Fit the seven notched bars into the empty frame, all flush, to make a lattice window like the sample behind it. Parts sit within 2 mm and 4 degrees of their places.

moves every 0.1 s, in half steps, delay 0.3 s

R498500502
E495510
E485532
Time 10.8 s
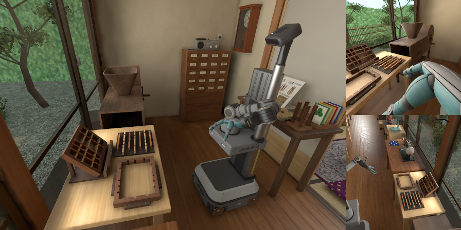C527 R551606411433567468458500591081t513490603i518589604m503590605e634597468

E473558
E466571
E470562
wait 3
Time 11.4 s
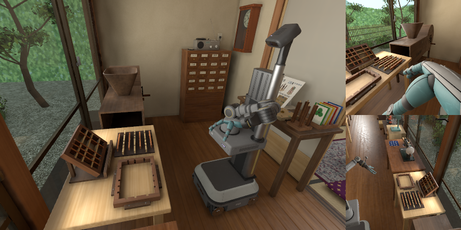C527 R551606411433567468457500591081t513490603i518589604m503590605e634597468

hold
hold
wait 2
R498496500
R498490500e500490500
R498478502e500480500
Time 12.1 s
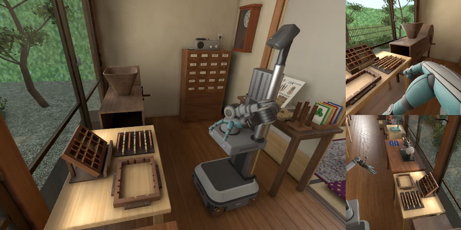C527 R551606411433567468457500591081t513490603i518589604m503590605e634597468

R498466502e500466500
R498456502e500458500
R498446500e498450500
R498436502e496446498
R498440502e496446498
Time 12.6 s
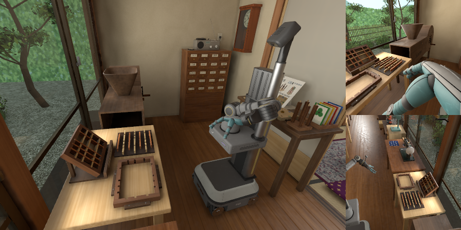C527 R551601411433567468458500591081t513490603i518589604m503590605e633592468

R498446502e498448500
R498452500e500452500
R498450500e500452498
R498448502e500450498
R498446502e500448500
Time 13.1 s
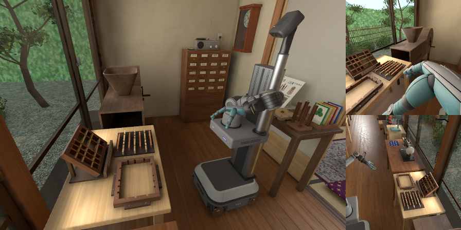C527 R551588411433567468457500590081t513490603i518589604m503590605e633580468

R498450502e500448500
R498450502e500450500
R496452502e500452500
R498450502e500452500
R498452502e500452500
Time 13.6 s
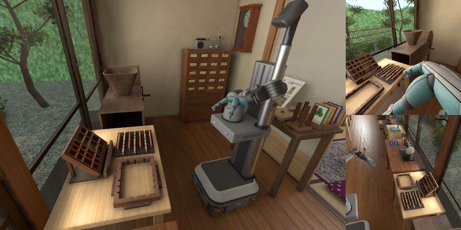C527 R551578411433567468458500591081t513490603i518589604m503590605e633571468

R498452500e500452500
R498452500e500452498
R496448500e500450498
R498446502e500448500
R496446502e498448500
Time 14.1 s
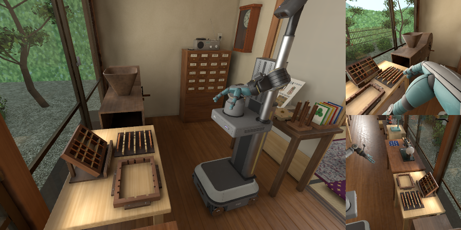C527 R551566411433567468457500591081t513490603i518589604m503590605e633557468

R498450502e500450500
R498452502e500452500
R498456502e502454500
R498466502e504458500
R498478502e504470500
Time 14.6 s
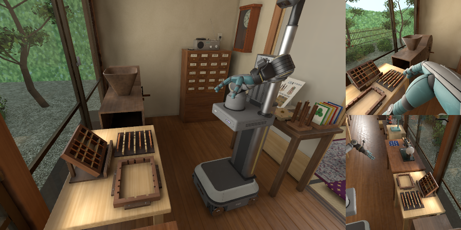C527 R551554411433567468458500591081t513490603i518589604m503590605e633546468

hold
hold
hold
B501501500
B505504499
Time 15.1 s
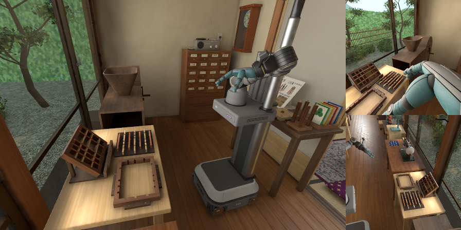C527 R551550411433567468458500591081t513490603i518589604m503590605e634540468

R496498500 B511510498
B519517497
B527524496
B534530495
B540535494
B545539493
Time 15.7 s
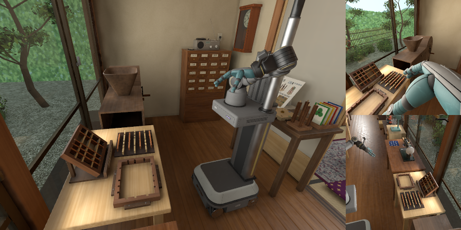C527 R546549406433567469458500591081t513490603i518589604m503590605e628540460

B549543492
B552546492
B555548492
B556548491
B556548491
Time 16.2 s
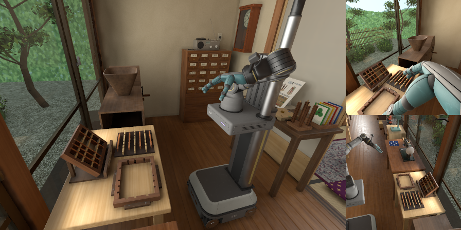C527 R530549385432567470460500592081t513490603i518589604m503590605e614540440

B554547491
B552545492
B548542492
B543538493
B538534494
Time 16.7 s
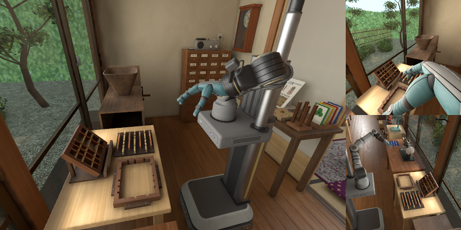C527 R504549354431567473463500593081t513490603i518589604m503590605e588540403

B532528495
B525522496
B518516497
B510509499
hold
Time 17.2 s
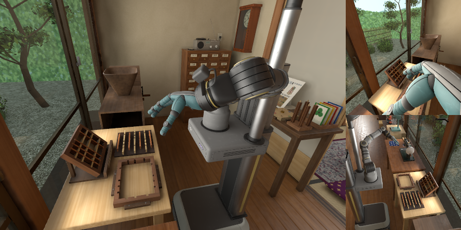C527 R486550334431567474465500594081t513490603i518589604m503590605e573540383

hold
hold
hold
hold
hold
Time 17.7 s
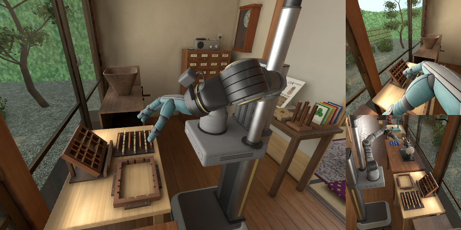C527 R483549331430567474465500594081t513490603i518589604m503590605e571540380

hold
R491488508t500505501i500495501m500495500
R482474514500498502500t500510501i500490501m500489500
R467450527499494504500t500511501i500488501m500488500
R453432540499490506500t500513500i500488500m500488500
R442416557502490508500t500512500i500489500m500488500
